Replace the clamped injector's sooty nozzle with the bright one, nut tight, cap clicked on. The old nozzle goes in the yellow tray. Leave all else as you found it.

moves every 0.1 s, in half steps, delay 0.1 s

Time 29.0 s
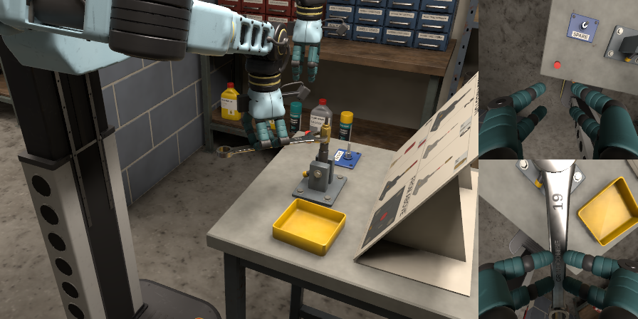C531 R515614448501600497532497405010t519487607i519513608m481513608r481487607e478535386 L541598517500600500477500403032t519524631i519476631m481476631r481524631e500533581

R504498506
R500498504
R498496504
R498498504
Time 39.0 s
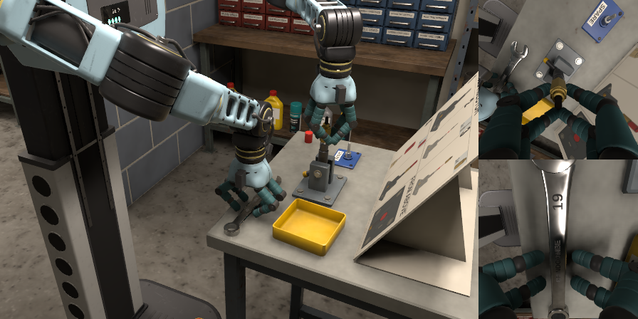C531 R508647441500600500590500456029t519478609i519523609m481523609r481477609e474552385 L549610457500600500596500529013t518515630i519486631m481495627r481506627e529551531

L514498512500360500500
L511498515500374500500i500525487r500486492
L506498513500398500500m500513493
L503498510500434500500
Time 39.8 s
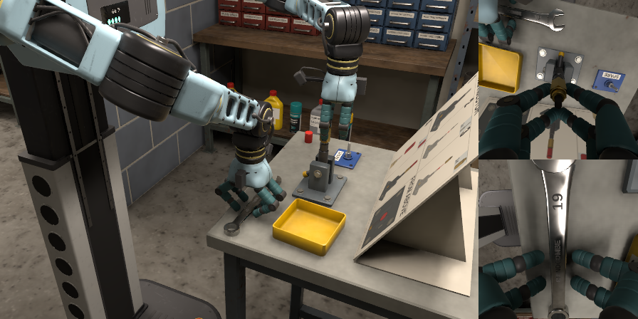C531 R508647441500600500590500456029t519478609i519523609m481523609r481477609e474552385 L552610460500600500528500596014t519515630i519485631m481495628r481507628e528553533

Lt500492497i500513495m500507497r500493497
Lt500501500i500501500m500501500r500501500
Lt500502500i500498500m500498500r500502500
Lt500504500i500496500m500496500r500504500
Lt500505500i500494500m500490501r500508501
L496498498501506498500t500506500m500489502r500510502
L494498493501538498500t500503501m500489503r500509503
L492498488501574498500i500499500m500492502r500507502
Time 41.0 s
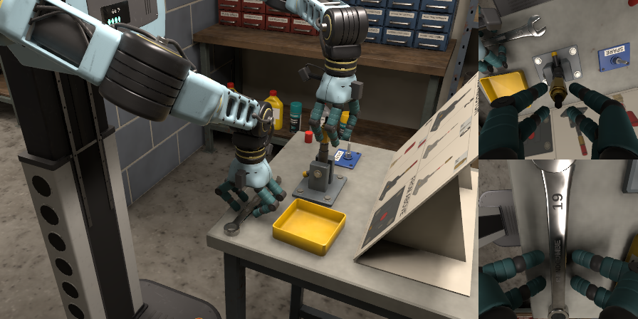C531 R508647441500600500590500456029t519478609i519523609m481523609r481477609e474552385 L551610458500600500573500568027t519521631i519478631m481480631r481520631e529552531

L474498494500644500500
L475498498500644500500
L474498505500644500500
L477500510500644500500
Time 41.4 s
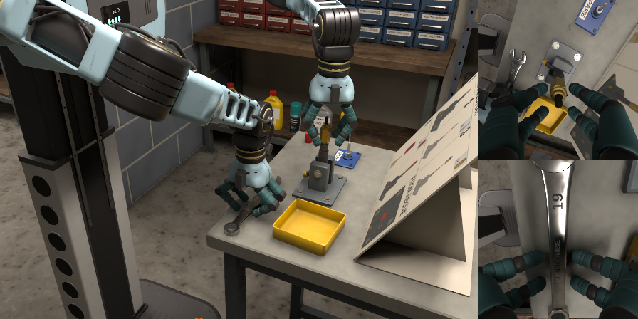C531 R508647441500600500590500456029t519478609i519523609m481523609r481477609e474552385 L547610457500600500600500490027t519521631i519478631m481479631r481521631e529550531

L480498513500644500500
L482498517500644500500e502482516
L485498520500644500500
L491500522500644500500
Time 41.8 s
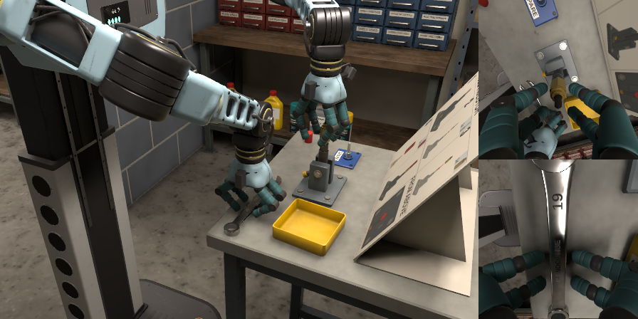C531 R508647441500600500590500456029t519478609i519523609m481523609r481477609e474552385 L544610458500600500559500419027t519521631i519478631m481479631r481521631e529548533

L495500524500642500500
L499498523500644500500
L506498522500644500500
L510498519500644500500
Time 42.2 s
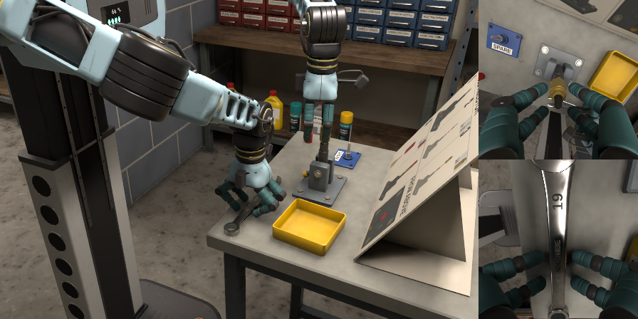C531 R508647441500600500590500456029t519478609i519523609m481523609r481477609e474552385 L543610462500600500479500402027t519521631i519478631m481479631r481521631e529546537

L513500516500644500500
L516498513500644500500
L518498509500644500500
L520498504500644500500
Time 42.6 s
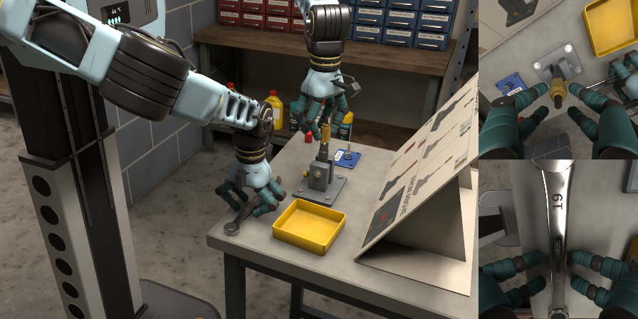C531 R508647441500600500590500456029t519478609i519523609m481523609r481477609e474552385 L545610465500600500413500451027t519521631i519478631m481479631r481521631e529544539

L520498499500644500500e505488489
L519498495500640500500e506486485
L516498492500624500500
L513498490500602500500
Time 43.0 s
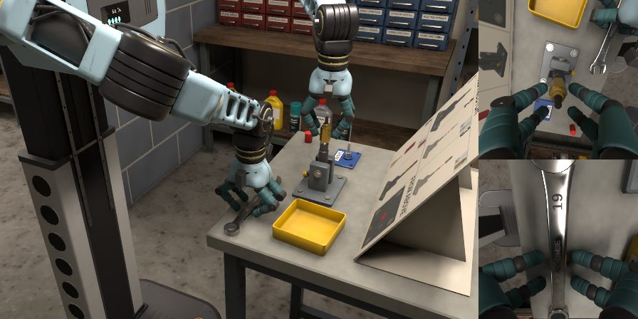C531 R508647441500600500590500456029t519478609i519523609m481523609r481477609e474552385 L549610466500600500405499532027t519521631i519478631m481479631r481521631e529542539

L505498493500566500500
hold
L498500499
hold
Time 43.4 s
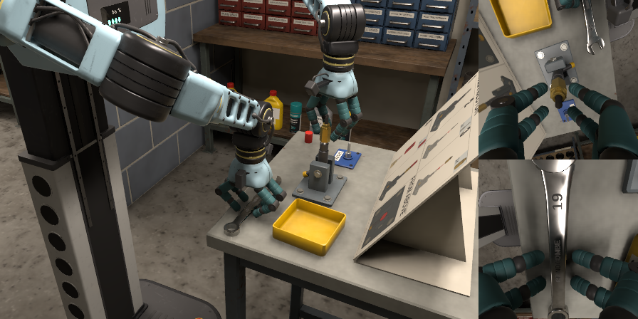C531 R508647441500600500590500456029t519478609i519523609m481523609r481477609e474552385 L551610465499600500430499572027t519521631i519478631m481479631r481521631e530542537

hold
hold
Lt500496500i500505500m500505500r500496500
hold
Lt500496500i500505500m500505500r500496500
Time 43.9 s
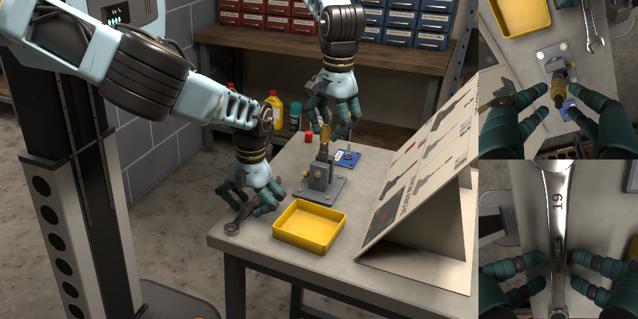C531 R508647441500600500590500456029t519478609i519523609m481523609r481477609e474552385 L551610465499600500431499572025t519521631i519479631m481479631r481521631e530542537

Lt500496500i500505500m500505500r500496500
Lt500496500i500504500r500496500
Lt500497499i500507498m500506498r500494499
Lt500487495i500521490m500520491r500481492
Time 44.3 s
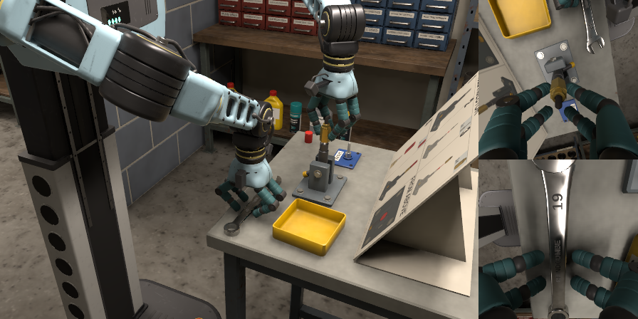C531 R508647441500600500590500456029t519478609i519523609m481523609r481477609e474552385 L551610465499600500430499572016t519516631i519484632m481485631r481516631e530542537

L497498501501496498500t500479489i500533480m500530482r500471483
L494498504501468498500t500480490i500531482m500524485r500476485
L489498506500432500500t500481491i500530484m500519489r500481489
L484498508498396499500t500482492i500529485m500517490r500483490
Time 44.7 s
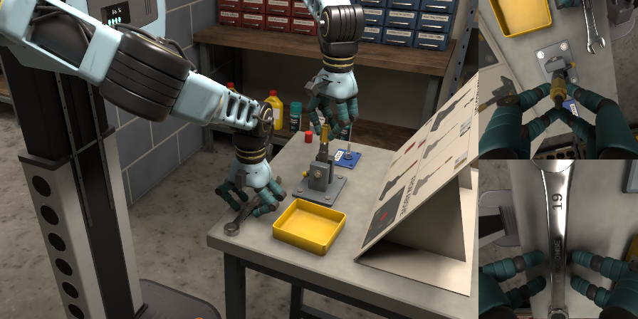C531 R508647441500600500590500456029t519478609i519523609m481523609r481477609e474552385 L551610465500600501427500569013t519514630i519486631m481496627r481506627e530542537

L477498508498372499500i500528485
L474496505500360500500t500483493i500528486m500516491r500484491
L474496500500356500500i500527486
L474496494500354500500r500485492
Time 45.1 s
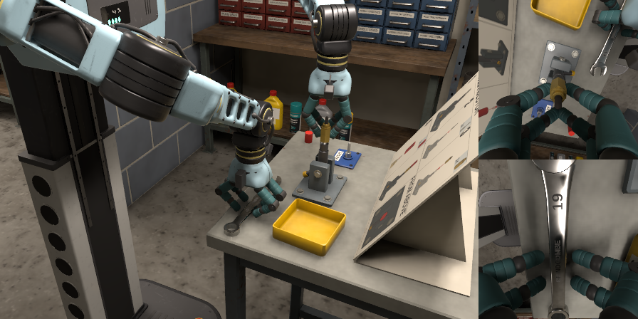C531 R508647441500600500590500456029t519478609i519523609m481523609r481477609e474552385 L548610466500600500400500509013t519514630i519485631m481496627r481506627e529543539

L476498490500354500500t500484493i500526487m500515492
L478498485500354500500i500525487m500514492r500486492e502508486
L482498482500354500500i500525488m500514493r500486493e502506484
L485498479500354500500t500485494i500524488m500513493r500487493
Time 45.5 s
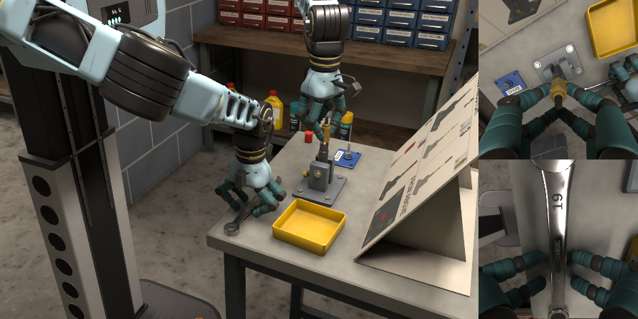C531 R508647441500600500590500456029t519478609i519523609m481523609r481477609e474552385 L544610465500600500428500431013t519515630i519486631m481495627r481506627e529545539

L490498477500354500500
L495496476500354500500
L501496477500354500500i500523489r500487494
L505496478498354499500t499486494m500512494r500488494
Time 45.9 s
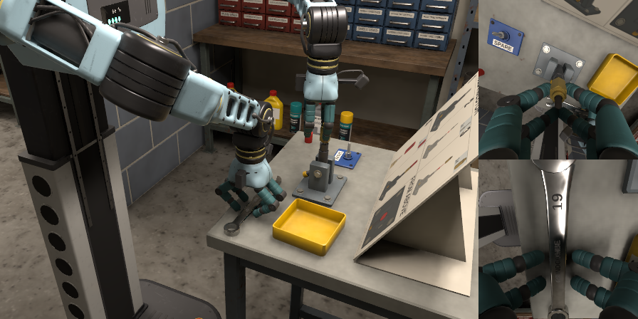C531 R508647441500600500590500456029t519478609i519523609m481523609r481477609e474552385 L543610461500600500505501400013t519515630i519485631m481495627r481506628e529547536

L510498480501354498500
L514498482501354498500
L517498485501354498500
L519496490500354500500
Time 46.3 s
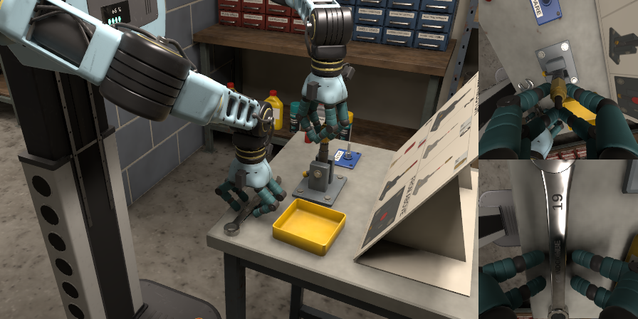C531 R508647441500600500590500456029t519478609i519523609m481523609r481477609e474552385 L545610458499600500579501438013t518515630i519485631m481495628r481507628e529549532

L521496496500354500500
L522496500500354500500e500504494
L519498506501354498500
L518496509501354498500t501487495i500522490m500511494r500489494
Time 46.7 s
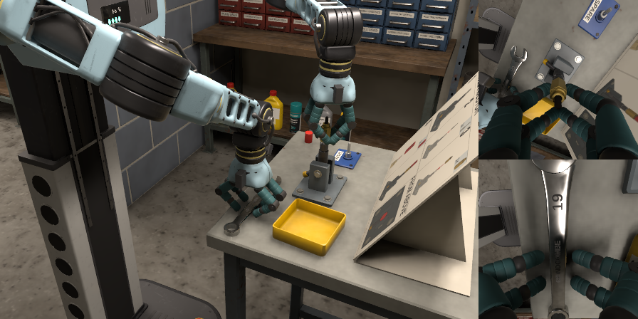C531 R508647441500600500590500456029t519478609i519523609m481523609r481477609e474552385 L548610457499600500598501519013t518515630i519485631m481495628r481507628e529551531

L514496514501358498500
L511496515500374500500
L506498513500396500500
L503498510500434500500
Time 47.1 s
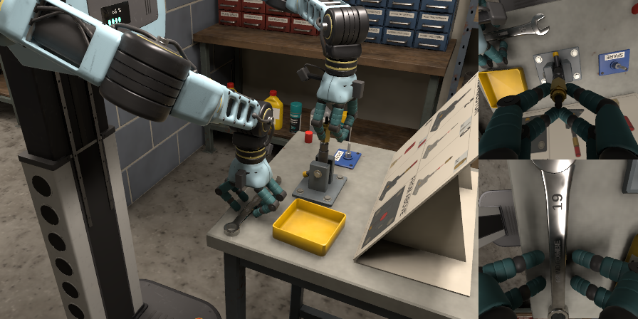C531 R508647441500600500590500456029t519478609i519523609m481523609r481477609e474552385 L551610459500600500552500585013t519515630i519485631m481495628r481507628e528552532

Lr500489495
Lm500510495
Li499521490
hold
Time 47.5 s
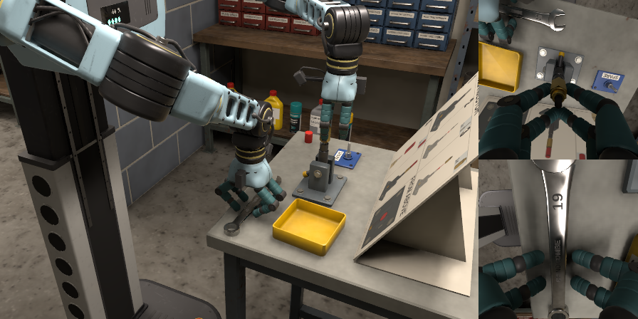C531 R508647441500600500590500456029t519478609i519523609m481523609r481477609e474552385 L552610460500600500526500597013t519515630i519485631m481495628r481507628e528553533

hold
Lt500494498i500511496m500505498r500495498
Lt500501500i500501500m500501500r500501500
Lt500502500i500498500m500498500r500502500
Lt500504500i500496500m500496500r500504500
Lt500506500i500494500m500489501r500508501
L496498498500506500500t500506500m500488502r500510502
L494498493500536500500t500502500m500489502r500509502
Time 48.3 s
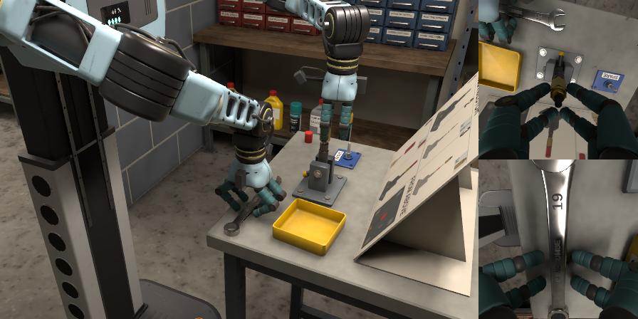C531 R508647441500600500590500456029t519478609i519523609m481523609r481477609e474552385 L552610460500600500526500597022t519519631i519481631m481491628r481511629e528553533

L492498488500574500500r500507501
L487498484501610498500m500495501r500504501
L483498484501630498500
L477498487501640498500
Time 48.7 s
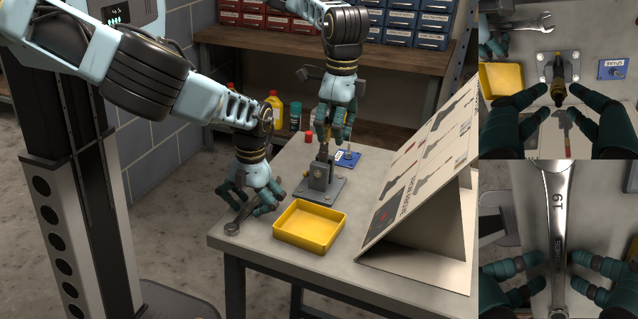C531 R508647441500600500590500456029t519478609i519523609m481523609r481477609e474552385 L551610459500600500557500582027t519522631i519478632m481480630r481520630e528552532

L476498490500644500500r500501500
L476498495500644500500
L475498498500644500500
L475500503500644500500
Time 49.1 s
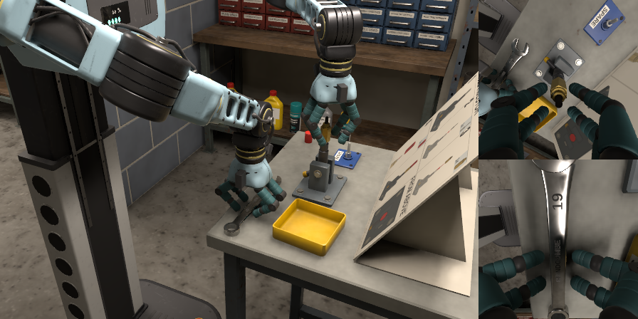C531 R508647441500600500590500456029t519478609i519523609m481523609r481477609e474552385 L548610457500600500599500514027t519521631i519478632m481479631r481521631e529551531

L475500507500644500500
L480498513500644500500
L482498518500644500500e502480516
L485498520500644500500
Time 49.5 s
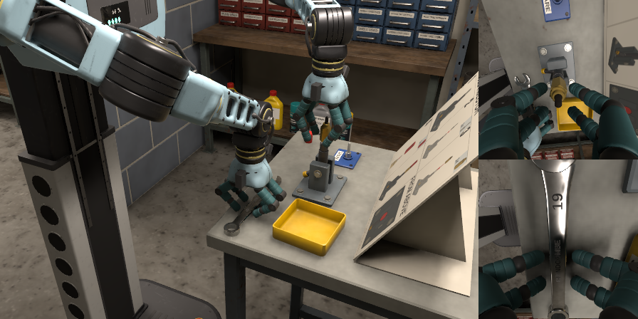C531 R508647441500600500590500456029t519478609i519523609m481523609r481477609e474552385 L544610458500600500576500435027t519521631i519478632m481479631r481522631e529549533

L489500521500644500500
L495500524500644500500
L499498523500644500500
L504498523500642500500
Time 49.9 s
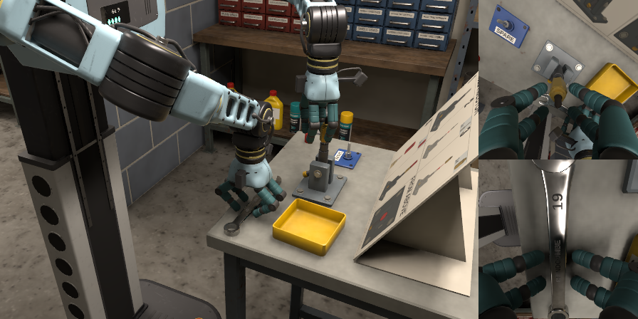C531 R508647441500600500590500456029t519478609i519523609m481523609r481477609e474552385 L543610461500600500502500400027t519521631i519478632m481479631r481522631e529546536

L510498519500644500500
L513498516500644500500
L516498513500644500500
L518498509500644500500
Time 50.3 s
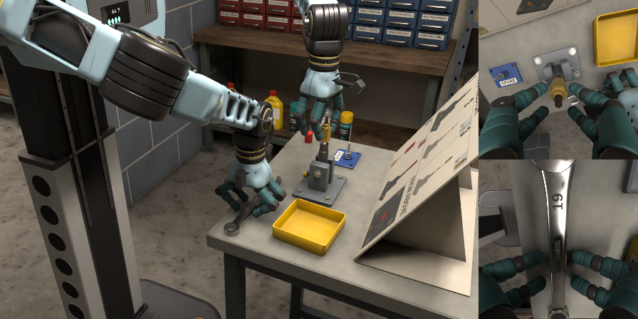C531 R508647441500600500590500456029t519478609i519523609m481523609r481477609e474552385 L544610465500600500426500432027t519521631i519478632m481479631r481522631e529544539

L519500506500644500500
L522500500500644500500
L519500495500640500500
L516498492501624498500
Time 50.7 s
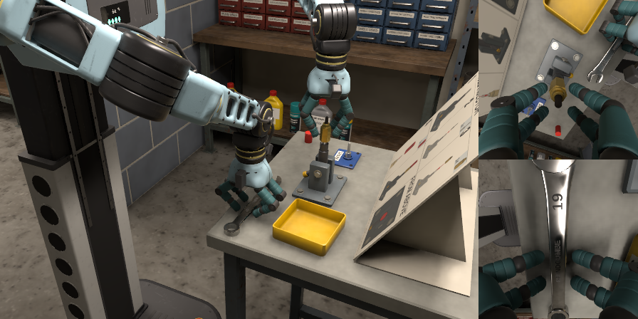C531 R508647441500600500590500456029t519478609i519523609m481523609r481477609e474552385 L548610466499600500400499510027t519521631i519478632m481479631r481522631e529543539

L513498490501602498500e504492484
L507498494501566498500e504488491
L502498496e503492493
hold
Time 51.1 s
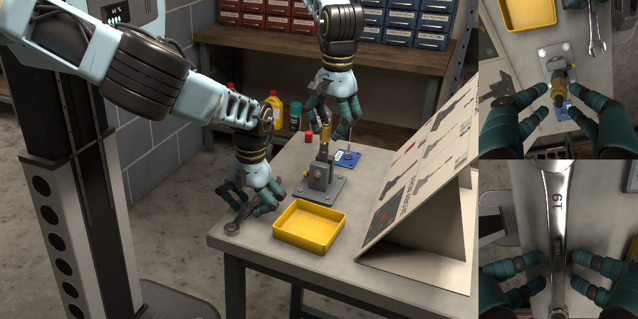C531 R508647441500600500590500456029t519478609i519523609m481523609r481477609e474552385 L551610465500600501426500567027t519521631i519478632m481479631r481522631e530542537

L496498498500502500500
hold
hold
Lt500496500i500506499m500504500r500496500
L497498501
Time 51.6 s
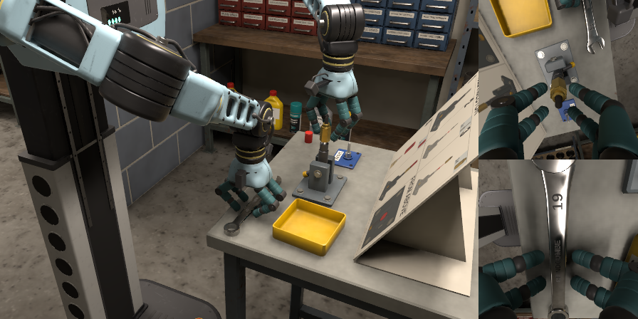C531 R508647441500600500590500456029t519478609i519523609m481523609r481477609e474552385 L551610465500600500429500571027t519521631i519478632m481479631r481522631e530541537

Lt500496500i500506499r500496500
Lt500496500i500505500m500504500r500496500
Lt500496500i500504500m500504500r500496500
Li500499500m500504500r500496500
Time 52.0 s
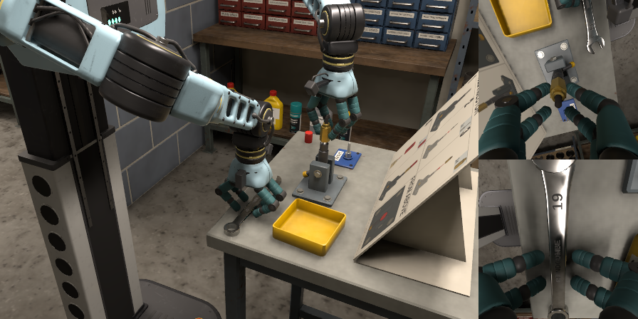C531 R508647441500600500590500456029t519478609i519523609m481523609r481477609e474552385 L551610465500600500429500571017t519516631i519483631m481483631r481517631e530541537

Lt500492497i500514494m500512495r500488495
L497500501498494499500t500483492i500528485m500524487r500476487
L495500502498466499500t500479489i500535479m500529482r500471482
L489498506500432500500t500481490i500532482m500520488r500480488
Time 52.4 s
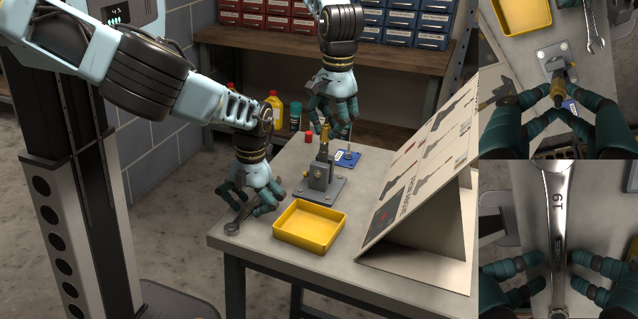C531 R508647441500600500590500456029t519478609i519523609m481523609r481477609e474552385 L551610465500600500428500569013t519514630i519485630m481495627r481506627e530541537

L482498508500396500500t500480490
L478498506500374500500
L475498503500362500500r500480489
L475496498500356500500
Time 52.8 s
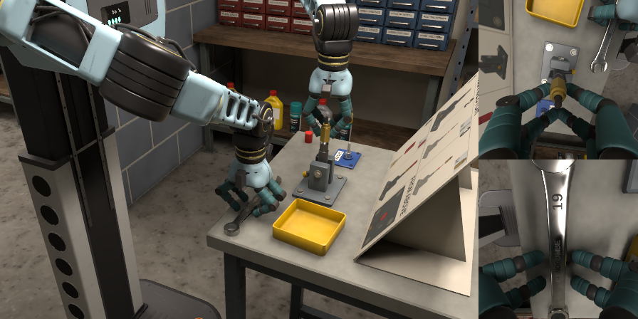C531 R508647441500600500590500456029t519478609i519523609m481523609r481477609e474552385 L548610466500600500402500517012t519514630i519485630m481495626r481505627e529542539

L474496494500354500500
L477498488500354500500
L480498485500354500500t500481491i500530483m500519489r500482488
L483498482500356500500e502508486
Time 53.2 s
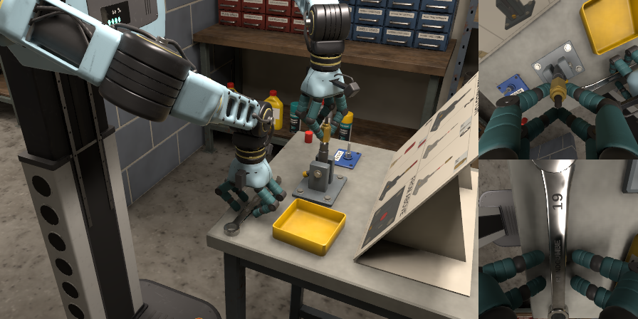C531 R508647441500600500590500456029t519478609i519523609m481523609r481477609e474552385 L544610465500600500422500437012t519514630i519485630m481494627r481505627e529544539

L487498480498356499500i500529485m500518490r500483490e503504482
L492496477500354500500t500482492e503508477
L496496477500354500500e503510477
L501498477500354500500m500517490
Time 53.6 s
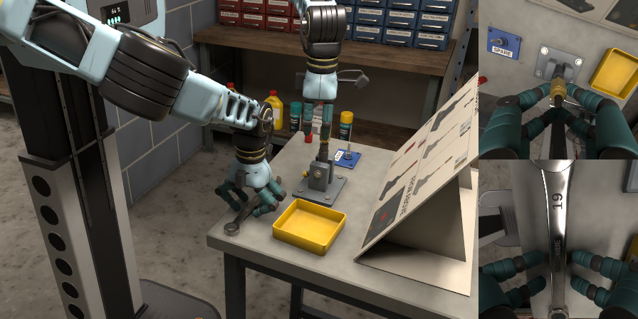C531 R508647441500600500590500456029t519478609i519523609m481523609r481477609e474552385 L543610462500600500495500400013t519514630i519485631m481494627r481505627e529546537

L506498479501354498500i500528485r500484490
L510498480501354498500t500483493i500528486m500516491r500484491
L513498484501356498500
L516496487498356499500i500527486r500485491
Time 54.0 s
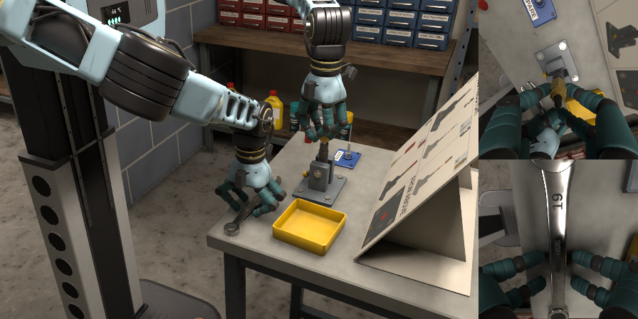C531 R508647441500600500590500456029t519478609i519523609m481523609r481477609e474552385 L544610458500600501572501431013t519514630i519486631m481494627r481505627e530548533

L518498492498356499500i500526487m500515492r500486492
L520498497500354500500t500484493m500514492
L521498502500354500500i500525488m500513493r500487493
L519498506501354498500i500524488
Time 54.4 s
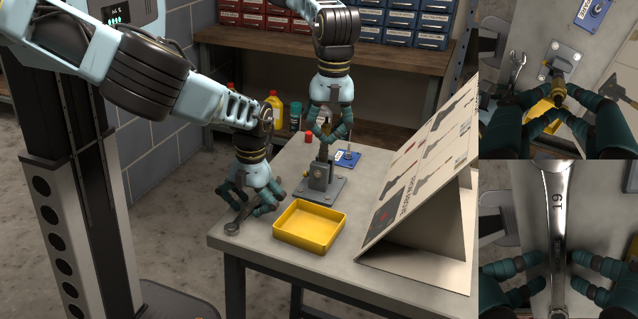C531 R508647441500600500590500456029t519478609i519523609m481523609r481477609e474552385 L548610457499600500600501508013t519515630i519485631m481494627r481505627e529550531

L517498511501356498500t500485493r500488493
L516498515500358500500
L511498515500374500500t500485494
L505498515500396500500
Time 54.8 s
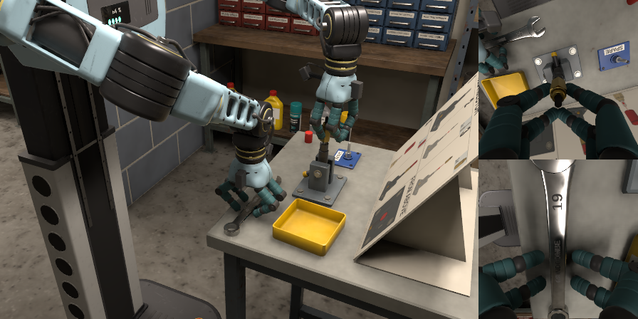C531 R508647441500600500590500456029t519478609i519523609m481523609r481477609e474552385 L551610459500600500560500580013t519514630i519485631m481494627r481505627e529552531

L501498509500434500500e500498504
hold
L497498501
hold
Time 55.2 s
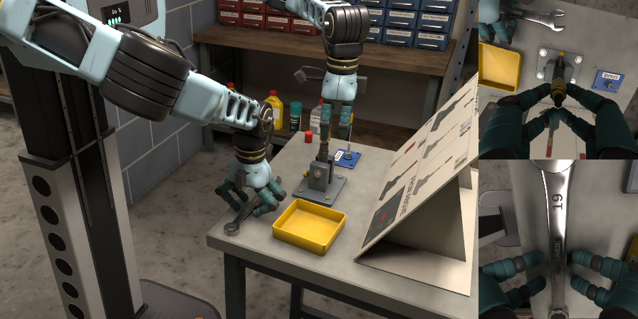C531 R508647441500600500590500456029t519478609i519523609m481523609r481477609e474552385 L552610460500600499526501596013t519515630i519485631m481494627r481505627e528553533

hold
Lt500492497i500513495m500507497r500494497
Lt500499500i500499500m500501500r500500499
Lt500502500i500498500m500498500r500502500
Lt500504500i500496500m500496500r500504500
Lt500506500i500495500m500491501r500509501
